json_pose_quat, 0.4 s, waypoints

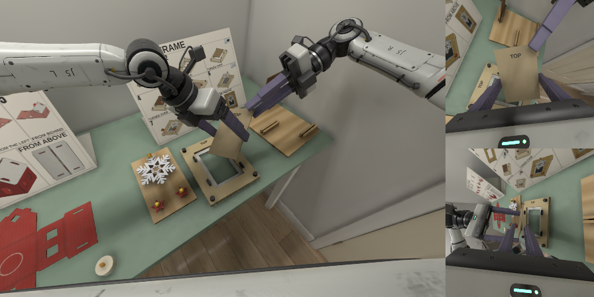R 511 -113 985, -22 79 -58, 12 -56 -82, 26. L 467 -41 937, 12 -55 -83, -56 -73 40, 102. Base. Head -4 52. Camera 145 -5 1285, 62 -4 -79, -7 -100 0
{"right": {"position": [0.511, -0.113, 0.985], "rotation": [0.455, -0.881, -0.106, 0.073], "gripper": 0.026}, "left": {"position": [0.467, -0.041, 0.937], "rotation": [0.257, 0.919, -0.262, 0.141], "gripper": 0.102}, "base": [0.000, 0.000, 0.000], "head": [-0.067, 0.906]}

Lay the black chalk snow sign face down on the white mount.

{"right": {"position": [0.537, -0.139, 1.008], "rotation": [0.422, -0.903, -0.069, 0.042]}, "left": {"position": [0.459, -0.030, 0.907], "rotation": [0.164, 0.983, -0.062, 0.056], "gripper": 0.099}, "head": [-0.069, 0.906]}
